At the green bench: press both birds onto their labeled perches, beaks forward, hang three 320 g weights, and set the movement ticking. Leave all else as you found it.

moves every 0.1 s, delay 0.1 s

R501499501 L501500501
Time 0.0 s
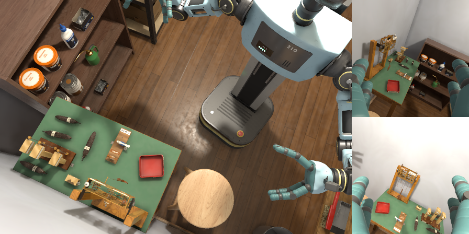C574 R472667385485509402409461511112t519434631i519566631m481566631r481434631e499736444 L564681264402516514508467594112t519566631i519434631m481434631r481566631e653732289

B502497502
B506491506
B513482512
R497502501 L497499501 B519473517
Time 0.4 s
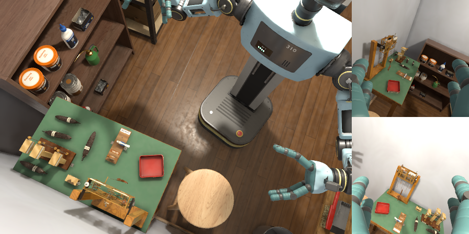C574 R469666383486509401409460509112t519434631i519566631m481566631r481434631e493736443 L563681263402515512506467594112t519566631i519434631m481434631r481566631e650732291

B525464522
B531458527
B535452531
B538449534
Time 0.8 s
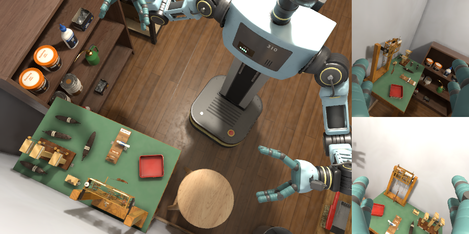C574 R448667374494509401408461502112t519434631i519566631m481566631r481434631e469736435 L551681262401516505499467594112t519566631i519434631m481434631r481566631e637731295

B539446535
B540445536
B540445536
B539448534
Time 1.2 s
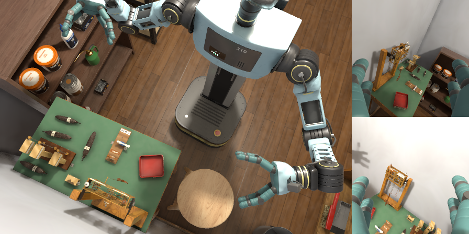C574 R419667356506509401408461491112t519434631i519566631m481566631r481434631e437736422 L534681257402516493488467594112t519566631i519434631m481434631r481566631e618731300

B536452531
B531457528
B526463524
B521471519
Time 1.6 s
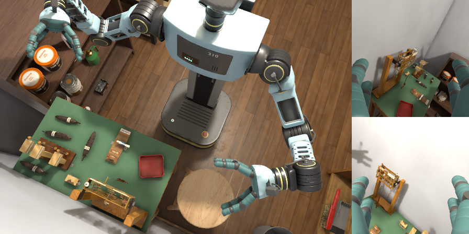C574 R402667344513509401409461485112t519434631i519566631m481566631r481434631e412736408 L524681253402516486481467592112t519566631i519434631m481434631r481566631e603732303

B515479514
B508488508
hold
hold
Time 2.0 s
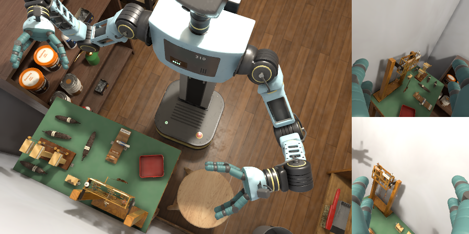C574 R397667339515509402410461482112t519434631i519566631m481566631r481434631e404736404 L521681252403516483479467592112t519566631i519434631m481434631r481566631e598732304

hold
hold
hold
hold
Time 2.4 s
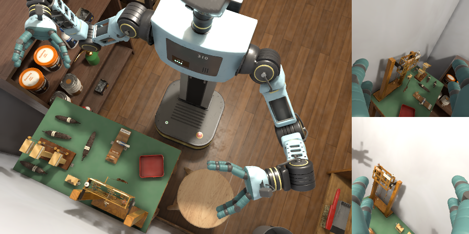C574 R397667339515509402410461482112t519434631i519566631m481566631r481434631e404736404 L522681252403516483479467592112t519566631i519434631m481434631r481566631e598731304

hold
hold
hold
R501502501 L501502501
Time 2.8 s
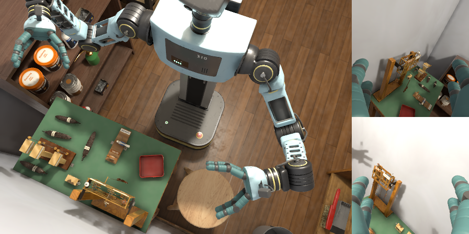C574 R397667339515509402410461482112t519434631i519566631m481566631r481434631e404736404 L522681252403516483479467592112t519566631i519434631m481434631r481566631e598732304

R500508501e500508500 L500508501e500508500
R500515501e499516500 L500515501e500516499
R501522501e499523500 L501523501e500524499
R501528501e502528500 L501528501e500528501
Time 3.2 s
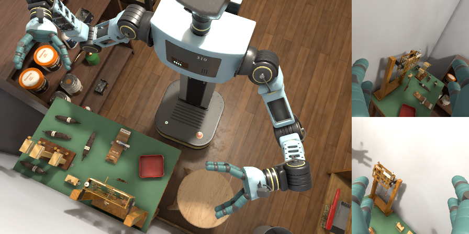C574 R397672339515509402410461482112t519434631i519566631m481566631r481434631e405740404 L522686252403516483479467592112t519566631i519434631m481434631r481566631e598736304

R501531501e504531500 L501531501e500529502
R501531501e503530500 L501530501e500529502
R501528501e501528500 L501528501e500528500
R501528501e501528500 L501528501e500528500
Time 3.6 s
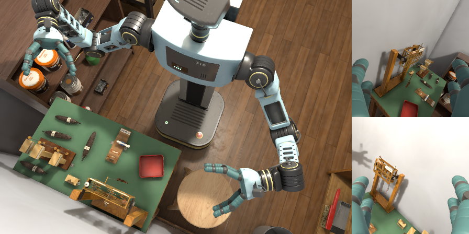C574 R397682339515509402410461482112t519434631i519566631m481566631r481434631e406751404 L522696252403516483479467592112t519566631i519434631m481434631r481566631e598746304

R501527501e500527500 L500527501e500527500
R501526501e500527500 L500526501e500527500
R500525501e499525500 L501525501e499526499
R500524501e499525500 L501524501e499525499
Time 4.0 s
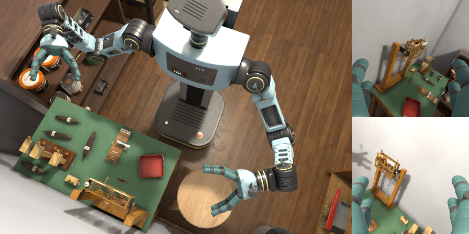C574 R397692339515509402410461482112t519434631i519566631m481566631r481434631e406761404 L522706252403516483479467592112t519566631i519434631m481434631r481566631e598756305

R501525501e500525500 L501525501e500525500
R501524501e500525500 L501525501e500525500
R501524501e500525500 L501525501e500525500
R501523501e499524500 L501523501e500524499
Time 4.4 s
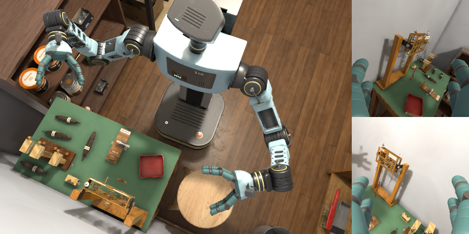C574 R397702339515509402410461482112t519434631i519566631m481566631r481434631e406769404 L522716252403516483479467592112t519566631i519434631m481434631r481566631e598765305

R501522501e497522500 L500521501e500523498
R501517501e495518501 L500516501e499520496
R500510501e496511501 L501510501
hold
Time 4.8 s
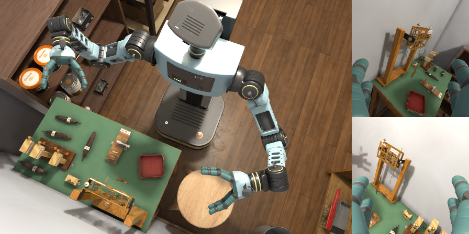C574 R397707339515509402410461482112t519434631i519566631m481566631r481434631e404776404 L521721252403516483479467592112t519566631i519434631m481434631r481566631e598772304

hold
hold
hold
R507520489506493500500t500502500i500498500m500498500r500502500 L512488510494500504500
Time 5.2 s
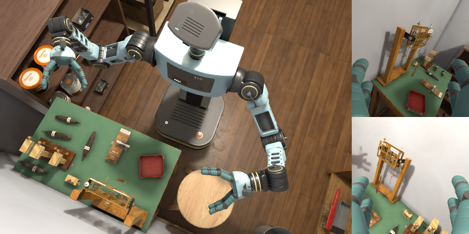C574 R397707339515509402410461482112t519434631i519566631m481566631r481434631e404776404 L522721252403516483479467592112t519566631i519434631m481434631r481566631e598772304

R514541477511486500500t500512500i500488500m500488500r500512500 L525477519489499507500
R519556469515480500500 L534469527485499510500
R521560469516479499500t500511500i500489500m500489500r500511500 L537467529484499511500
R521562469516479500500t500511499i500490499m500490499r500510499 L537467530483499511500
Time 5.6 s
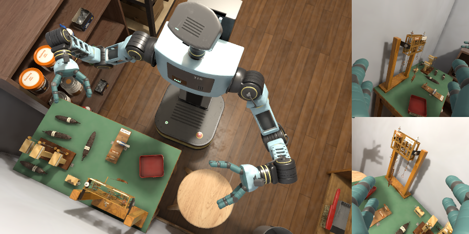C574 R403724330534523409415465460092t519446631i519555632m481555632r481445632e407780404 L531712259402504480480479596112t519566631i519434631m481434631r481566631e600775308

R521562470516479500500t500511500i500489500m500489500r500511500 L537467531483498511500
R522563470516479500500t500511500i500489500m500489500r500511500 L537468531483497512500
R523563472516480500500t500512500i500488500m500488500r500512500 L536471530484497512500
R524563473516480500500t500512500i500489500m500489500r500511500 L525480522489499508500
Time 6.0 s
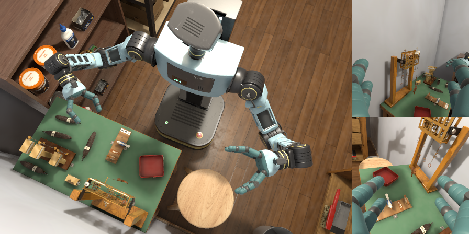C574 R412749319557540429431477431063t519462631i519541631m481541631r481459631e408781404 L545700271404485478478497597112t519566631i519434631m481434631r481566631e599779310

R524563474516481500500t500512500i500489500m500489500r500511500 L513490512494500504500
R524564475515481501500t500505500i500489500m500489500r500511500
R525564476515482502500t500505500i500495500m500495500r500505500
R526565478515482502500i500495500m500495500r500505500
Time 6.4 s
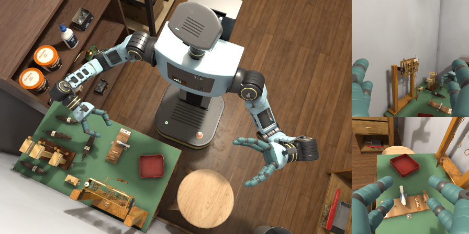C574 R420768311570550449447489416045t519470631i519531631m481531631r481469631e407779400 L547698272404482478478500598112t519566631i519434631m481434631r481566631e598779311

R525561480514484502500t500508499i500491498m500491498r500509498e499502472
R518543487510489502500t500501500i500498500m500498500r500502500
Ri500499500m500499500
Rr500498500
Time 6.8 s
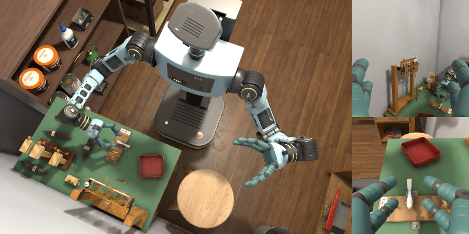C574 R427785306575557468460500408038t519473631i519527631m481527631r481473631e406780393 L547698272404482479478500598112t519566631i519434631m481434631r481566631e598779310

Ri500501500m500501500r500499500
R500500501
R500500500500500500500
hold
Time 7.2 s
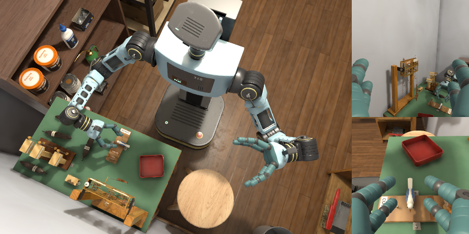C574 R427785306575558468460500408040t519472631i519528631m481528631r481472631e406780393 L547698272404482479478500598112t519566631i519434631m481434631r481566631e598779310

L501499501
L501499502
hold
hold
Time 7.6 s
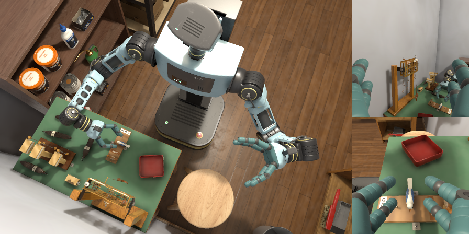C574 R427785306575557468460500408040t519472631i519528631m481528631r481472631e406780392 L547698273404482479478500598112t519566631i519434631m481434631r481566631e598779310

hold
R503507500t500505500i500495500m500495500r500505500
R506515499
R509520498t500505500i500495500m500495500r500505500
R510520498t500505500i500495500m500495500r500505500
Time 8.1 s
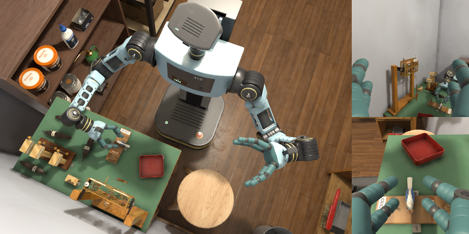C574 R428789305575557468461500408031t519477631i519524631m481524631r481476631e408781393 L547698273404482479478500598112t519566631i519434631m481434631r481566631e598779310

R509517498t500505500i500495500m500495500r500505500
R507513498t500505500i500495500m500495500r500505500
R505508499t500505500i500495500m500495500r500505500
R503505500t500505500i500495500m500495500r500505500
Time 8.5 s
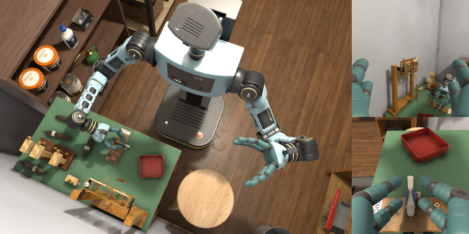C574 R431794304575557468461500408020t519483631i519518631m481518631r481482631e409783393 L547698273404482479478500598112t519566631i519434631m481434631r481566631e598779310

Rt500505500i500495500m500495500r500505500
Rt500505500i500495500m500495500r500505500
Rt500505500i500495500m500495500r500505500
Rt500505500i500495500m500500499r500499500
